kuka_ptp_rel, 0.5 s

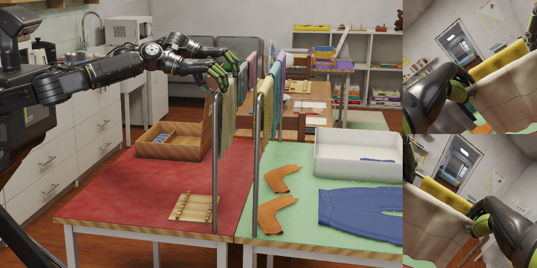R joints 107 17 -90 52 -125 44 -128, 777 -106 1205, 57 10 -82, 82 0 57, 19, tips 15 29 125, 21 63 126, 4 63 125, -12 63 122, -28 68 109. L joints 106 13 -86 49 51 -47 51, 777 81 1211, 57 -9 -82, -82 0 -57, 17, tips 15 -30 125, 21 -62 125, 4 -62 125, -13 -62 122, -28 -68 110. Torso joints 385. Base. Camera 1047 -1532 1527, -21 93 -30, 98 22 -1

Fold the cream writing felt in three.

R: PTP_REL {A1 -0.03, A2 -0.06, A3 0.01, A4 -0.13, A5 0.06, A6 -0.05, A7 -0.09}
R: GRIP(0.9)
R: SET_thumb({thumb_x 0.1, thumb_y 2.1, thumb_z -0.4})
R: SET_index({index_x 0.4, index_y -0.7, index_z -0.8})
R: SET_middle({middle_x -0.1, middle_y -7.6, middle_z 0.2})
R: SET_ring({ring_x -0.3, ring_y -5.1, ring_z 0.0})
R: SET_little({little_x 0.4, little_y -8.7, little_z 0.1})
L: PTP_REL {A1 -0.02, A2 -0.06, A3 0.00, A4 -0.13, A5 0.04, A6 0.05, A7 -0.07}
L: GRIP(0.3)
L: SET_thumb({thumb_x -0.1, thumb_y -0.3, thumb_z -0.3})
L: SET_index({index_x 0.1, index_y 8.5, index_z 0.0})
L: SET_middle({middle_x -0.1, middle_y 7.1, middle_z 0.5})
L: SET_ring({ring_x -0.1, ring_y 7.9, ring_z -0.1})
L: SET_little({little_x -0.2, little_y 9.7, little_z 0.1})
